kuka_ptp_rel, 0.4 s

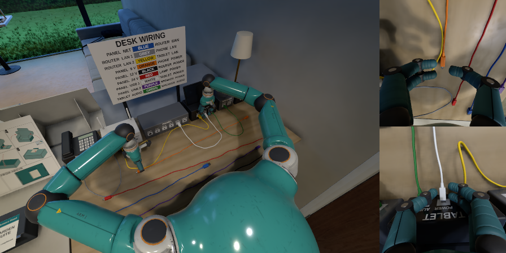R joints 105 66 -61 79 89 -98 -49, 608 -281 45, -1 -1 -100, 8 100 -1, 20, tips 0 -19 146, 12 18 147, -12 18 147. L joints 105 75 -62 117 97 -94 70, 464 196 50, 0 -1 -100, -100 -3 0, 20, tips 0 19 129, 12 -18 130, -12 -18 131. Torso joints 337. Base. Camera -26 190 754, 61 -33 -72, -50 -87 -1

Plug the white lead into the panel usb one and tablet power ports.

R: PTP_REL {A1 -0.34, A2 -0.04, A3 -0.04, A4 0.08, A5 -0.14, A6 0.32, A7 0.02}
R: GRIP(15.1)
R: SET_thumb({thumb_x 0.0, thumb_y 5.3, thumb_z -0.1})
R: SET_index({index_x 0.0, index_y -5.2, index_z -0.3})
R: SET_middle({middle_x 0.0, middle_y -5.1, middle_z -0.6})
L: PTP_REL {A1 0.00, A2 -0.04, A3 -0.01, A4 -0.07, A5 -0.01, A6 -0.01, A7 -0.03}
L: GRIP(20.5)
